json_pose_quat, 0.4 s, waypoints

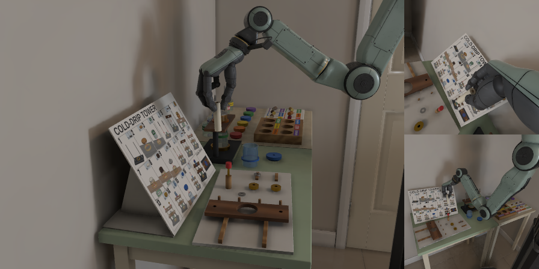R 621 -161 261, 1 0 -100, 100 -8 1, 10, tips 19 42 148, 31 71 150, 8 71 149, -14 51 68. Base. Camera 1053 879 529, -33 -89 -30, -94 35 -1
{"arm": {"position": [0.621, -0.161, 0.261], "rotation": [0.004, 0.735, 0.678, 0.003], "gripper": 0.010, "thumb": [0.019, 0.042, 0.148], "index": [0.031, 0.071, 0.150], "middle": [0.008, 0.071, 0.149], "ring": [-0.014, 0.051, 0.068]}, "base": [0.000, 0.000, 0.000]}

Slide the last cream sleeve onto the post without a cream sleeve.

{"arm": {"position": [0.588, -0.248, 0.303], "rotation": [0.002, 0.735, 0.678, 0.000], "gripper": 0.000, "thumb": [0.020, 0.048, 0.147], "index": [0.030, 0.067, 0.149], "middle": [0.008, 0.068, 0.149], "ring": [-0.014, 0.051, 0.069]}}
